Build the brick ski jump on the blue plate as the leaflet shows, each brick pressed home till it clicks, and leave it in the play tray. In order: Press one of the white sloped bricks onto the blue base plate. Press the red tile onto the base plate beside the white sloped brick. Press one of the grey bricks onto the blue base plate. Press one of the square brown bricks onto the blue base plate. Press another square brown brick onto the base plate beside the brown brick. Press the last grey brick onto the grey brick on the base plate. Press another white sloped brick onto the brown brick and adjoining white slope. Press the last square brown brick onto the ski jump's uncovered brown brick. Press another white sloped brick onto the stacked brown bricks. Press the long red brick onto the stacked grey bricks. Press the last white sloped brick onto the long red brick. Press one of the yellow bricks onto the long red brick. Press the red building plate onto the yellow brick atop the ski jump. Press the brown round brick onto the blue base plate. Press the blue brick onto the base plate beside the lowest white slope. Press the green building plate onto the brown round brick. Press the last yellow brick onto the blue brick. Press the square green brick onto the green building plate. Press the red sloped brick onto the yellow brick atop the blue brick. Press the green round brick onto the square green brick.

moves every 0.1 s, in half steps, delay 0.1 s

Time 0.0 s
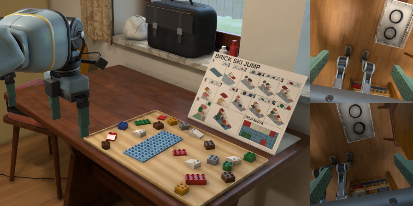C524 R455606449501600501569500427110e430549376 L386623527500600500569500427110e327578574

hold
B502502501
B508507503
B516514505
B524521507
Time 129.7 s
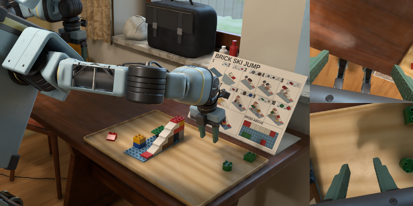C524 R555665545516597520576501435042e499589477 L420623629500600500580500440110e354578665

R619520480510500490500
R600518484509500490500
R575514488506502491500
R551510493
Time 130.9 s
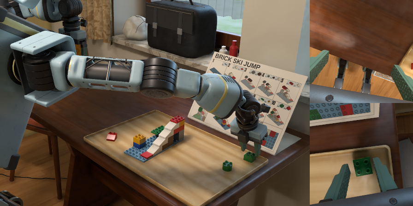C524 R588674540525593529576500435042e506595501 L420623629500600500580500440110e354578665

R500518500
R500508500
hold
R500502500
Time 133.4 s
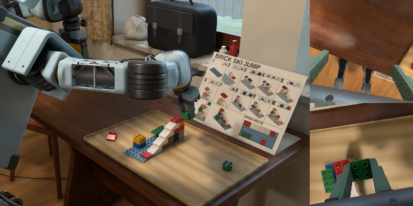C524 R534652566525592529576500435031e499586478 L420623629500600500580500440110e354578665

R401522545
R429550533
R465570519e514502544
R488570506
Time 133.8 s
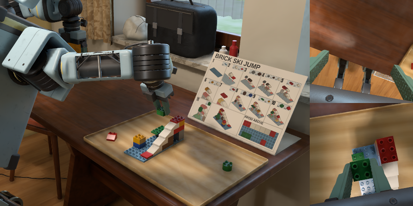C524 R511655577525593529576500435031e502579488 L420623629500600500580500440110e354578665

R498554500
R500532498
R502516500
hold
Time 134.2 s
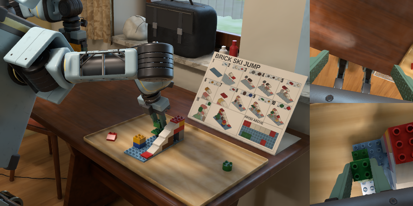C524 R510667578524593529576501435031e503581493 L421623629500600500580500440110e354578665

R500502500
hold
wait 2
R500502500
R500506502
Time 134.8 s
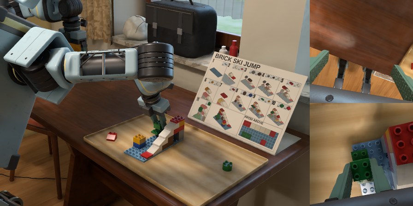C524 R510668578524593529576501435031e504581494 L421623629500600500580500440110e354578665

R500508502
R500510500
R500514500
R500518500
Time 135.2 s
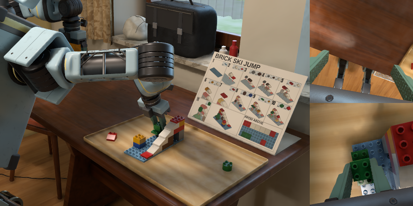C524 R510670578524592529576501435031e504581495 L420623629500600500580500440110e354578665

R500518500
R500518498
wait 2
R500510498
R500502498
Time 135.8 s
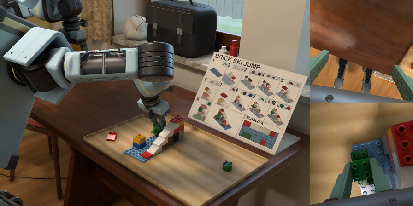C524 R510671578524592529576500435031e504582495 L420623628500600500580500440110e354578665

R500500500
hold
hold
hold
R500500500500500500511
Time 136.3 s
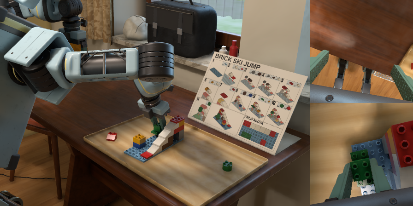C524 R510671578524593529576501435031e504581495 L420623629500600500580500440110e354578665

hold
hold
hold
R500494500
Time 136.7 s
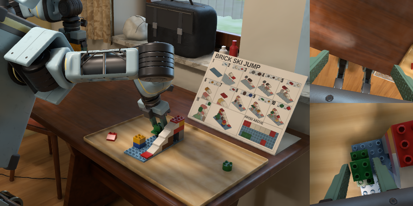C524 R510671578524593529576501435042e504581495 L421623629500600500580500440110e354578665

R500474500
R494454499500498500500
R462452495493490504500
R428464492485480511500
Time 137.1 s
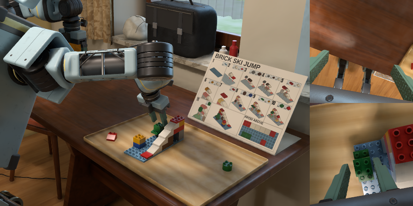C524 R508664578523593529577501436042e503580493 L421623629500600500580500440110e354578665

R406492489481474512500
R394518486478470513500e506480546
R391532485476468513500e509484568
R397534484477468511500e506486579
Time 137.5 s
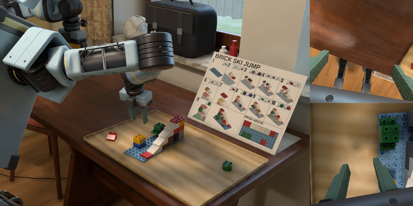C524 R487664575510598518589500453042e503575498 L420623629500600500580500440110e354578665

R409532485479472510500e501488584
R423528486482478508500e499494578
R443520491487484505500e498498563
R461514493491488504500e496502546
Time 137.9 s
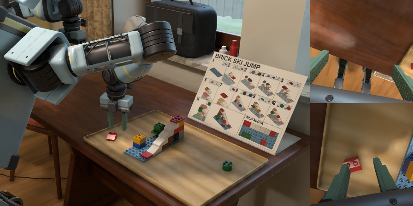C524 R468670572502600504596500471042e504572515 L420623629500600500580500440110e354578665

R480506497495494503500e497502524
R494502499498498501500e501502504
hold
R502500500
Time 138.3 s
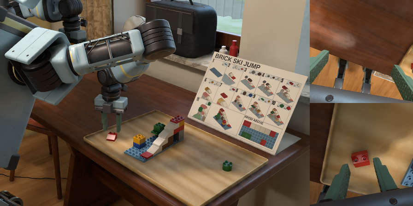C524 R464671572500600501597500475042e504573521 L421623629500600500580500440110e354578665

R501504502
R500518502
R498532500
R499536498
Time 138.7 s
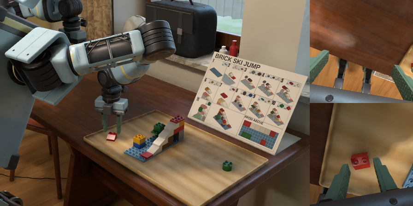C524 R464674572500600501597500475042e504574522 L420623629500600500580500440110e354578665

R498532500
R500520502
hold
R500502500
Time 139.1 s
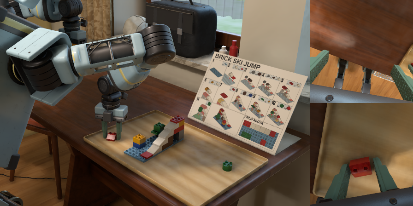C524 R464680572500600501597500475042e505577526 L421623629500600500580500440110e354578665

R500500500500500500460
R500500500500500500460
R500500500500500500464
hold
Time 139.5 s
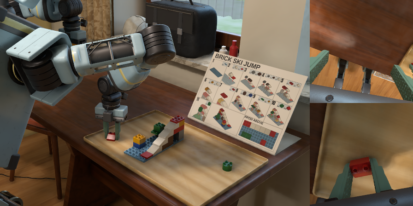C524 R464680572500600501597500475031e505577526 L421623629500600500580500440110e354578665

hold
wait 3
R507478496500506500500
R519456488500514500500
R542446477500522498500
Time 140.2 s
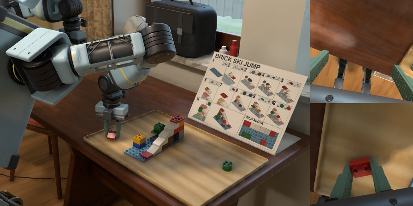C524 R465677571500600501596500472031e505576524 L421623629500600500580500440110e354578665

R562446463500530500500
R576450456500536500500e492504373
R578462454498536500500e489524378
R571476457498530500500
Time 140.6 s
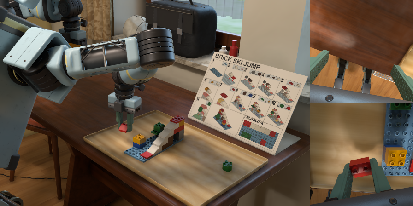C524 R479666563500600502587500451031e504574501 L421624628500600500580500440110e354578665

R562488463498526500500
R542506477498518500500
R523520489498512500500
R509518496
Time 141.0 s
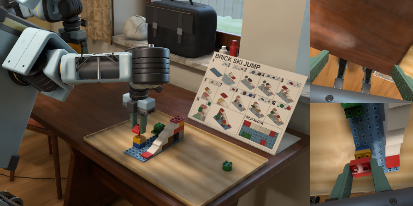C524 R491664556500600501577501437031e501581485 L421623628500600500580500440110e354579665

R502510499
R500504500
R500502500
hold
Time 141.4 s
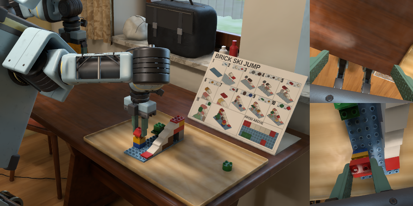C524 R491666556500600500576500435031e501581485 L420623629500600500580500440110e354579665

hold
R500502500
R500506500
R500508500
R500510500
R500514500
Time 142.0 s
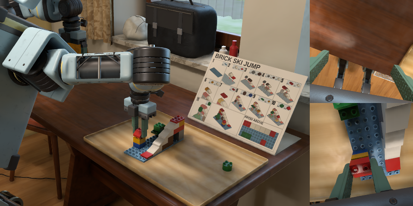C524 R491668556500600500576500435031e501581486 L421623629500600500580500440110e354579665

R498516500
R500520498
R500518498
R500520498500500500500
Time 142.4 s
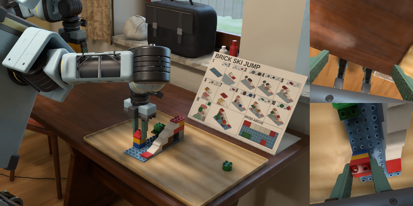C524 R491669556500600501576500435031e501581487 L420623628500600500580500440110e354578665

R500518498
R500510498
R499502498
hold
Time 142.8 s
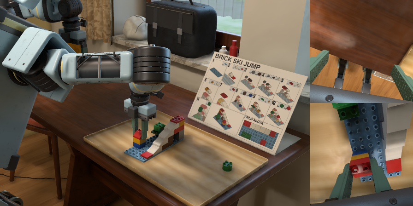C524 R491669556500600501576500435031e501581486 L420623629500600500580500440110e354579665

R500500500
R500500500
hold
R500500500500500500511
hold
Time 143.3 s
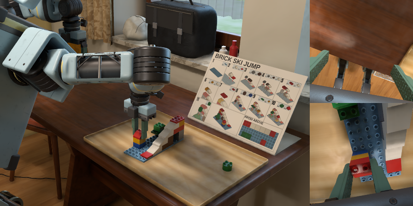C524 R491669556500600501576500435031e501581486 L421623629500600500580500440110e354579665

hold
hold
R500496500
R500472500
R507446497
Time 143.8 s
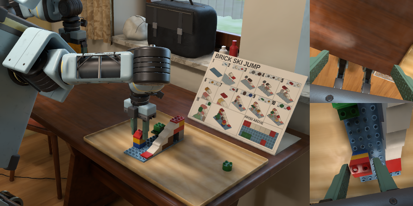C524 R491668556500600501576500435042e501581486 L421623629500600500580500440110e354578665

R543446481
R582462464500498500500
R603490454500496500500
R612514452498496500500
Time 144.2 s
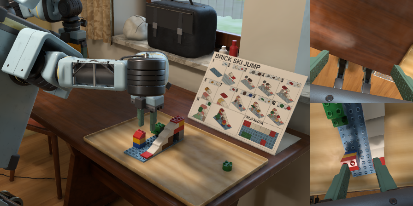C524 R500658552501600501577500436042e498587476 L420623629500600500580500440110e354579665

R614526450498496500500
R616530449498496500500
R616532449498496500500
R615530448498496500500
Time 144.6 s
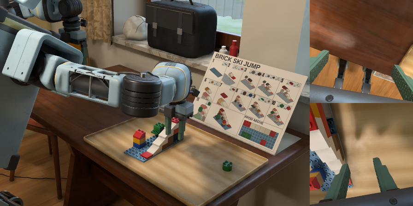C524 R525662541500600501579501438042e495595470 L420623629500600500580500440110e354579665

R615530448500496498500
R615528448500496498500e523468544
R603524454
R587522462499498498500
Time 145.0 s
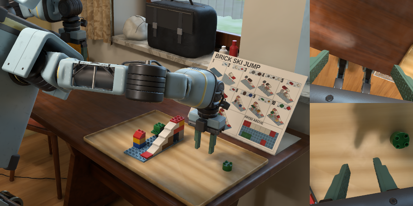C524 R549668530499600501580501441042e498588477 L420623629500600500580500440110e354578665

R566516472
R545512482500498498500
R525506491500498498500
hold
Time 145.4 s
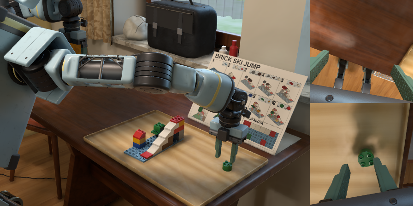C524 R564672524500600501581501442042e503586488 L421623629500600500580500440110e354578665

hold
hold
R502516499
R503532497
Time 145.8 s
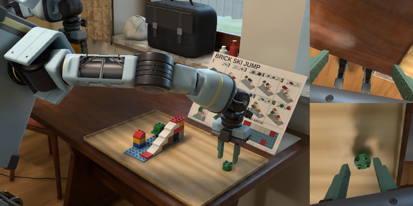C524 R565672524500600501582500442042e503586488 L420623629500600500580500440110e354578665

R502534499
R502528500
R500518500
R500508500
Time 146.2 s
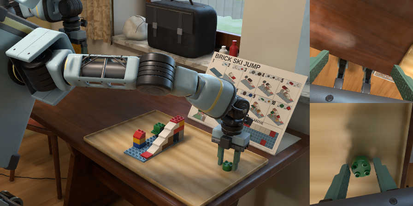C524 R565679524500600501582500442042e504588491 L421623629500600500580500440110e354578665

hold
hold
R500500500500500500460
R500500500500500500460
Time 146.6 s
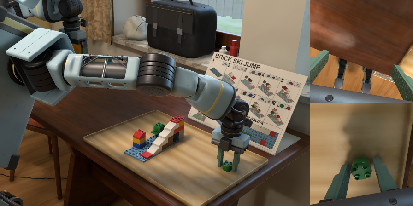C524 R565680524500600501582500442041e504589492 L421623629500600500580500440110e354578665

R500500500500500500465
hold
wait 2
R500472502
R495442505
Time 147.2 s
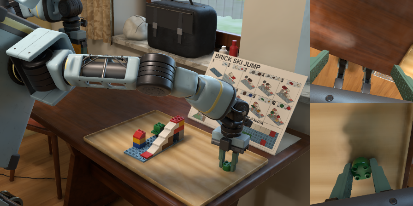C524 R565679524500600501582500442030e504589492 L421623629500600500580500440110e354578665

R479418518500502500500
R461410534
R442424554500502502500
R426446571500504502500
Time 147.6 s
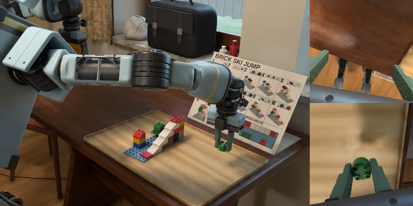C524 R559661529501600501581500441030e501584484 L420623629500600500580500440110e354578665

R416466579
R414478581500502500500
R411484582500504500500
R413486583
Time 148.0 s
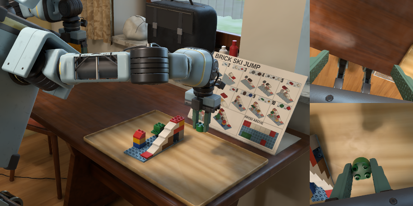C524 R541654546501600501579499439030e500580483 L421623629500600500580500440110e354578665

R413486583500504502500
R411488582
R413498583502504500500
R416512579e507476569
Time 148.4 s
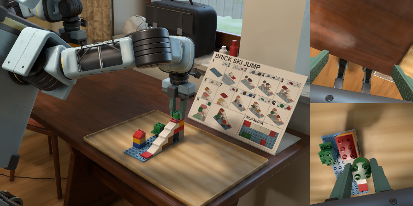C524 R522651564501600500578499437030e501571493 L421623629500600500580500440110e354578665

R432534562501502502500
R456552541501502502500
R479554522
R492542506
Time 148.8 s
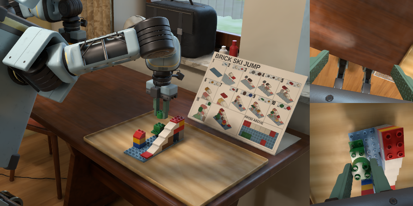C524 R510658576501600500576500436030e503568507 L420623629500600500580500440110e354578665

R500526500
R500512500
R500504500
R500502500
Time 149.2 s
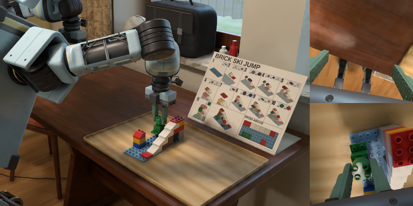C524 R509664577500600501576501436030e503570510 L421623629500600500580500440110e354578665

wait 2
R500502500
R500506502
R500508502
R500508500
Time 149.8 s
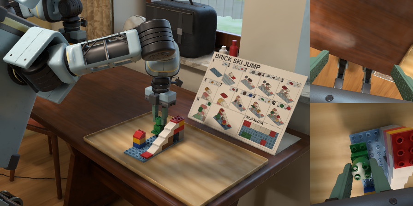C524 R509665577500600501576501436030e504570510 L420623629500600500580500440110e354578665

R500512500
R500516500
R500520500
R500520500
